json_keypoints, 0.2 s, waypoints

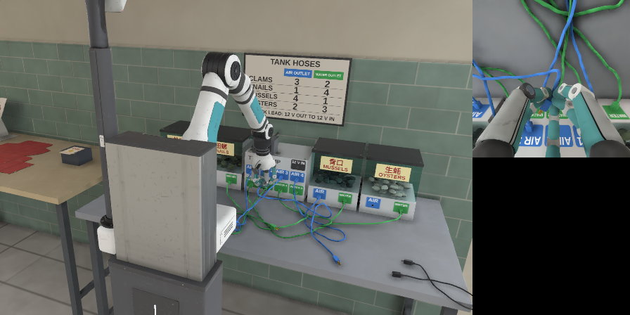R 573 -78 112, 18 -1 -98, 80 59 14, 7, tips 0 -12 145, 13 -1 145, 6 6 142, -3 13 145, -13 -9 145. Base. Camera -838 -469 751, 88 32 -34, 35 -94 2
{"arm": {"points": [551.7, -76.7, 229.8, 562.2, -85.9, 109.8, 583.4, -70.3, 113.4], "thumb": [0.0, -11.6, 145.2], "index": [13.4, -0.8, 144.5], "middle": [6.0, 6.0, 142.0], "ring": [-2.8, 13.4, 144.8], "little": [-12.8, -8.9, 145.1]}, "base": [0.0, 0.0, 0.000]}

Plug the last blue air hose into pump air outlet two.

{"arm": {"points": [570.8, -61.6, 221.2, 589.2, -69.3, 102.5, 601.6, -53.8, 105.1], "thumb": [0.0, 1.0, 137.2], "index": [-5.8, 1.9, 132.8], "middle": [-2.6, -3.9, 133.2], "ring": [4.5, -6.3, 131.9], "little": [5.8, 2.3, 132.2]}}
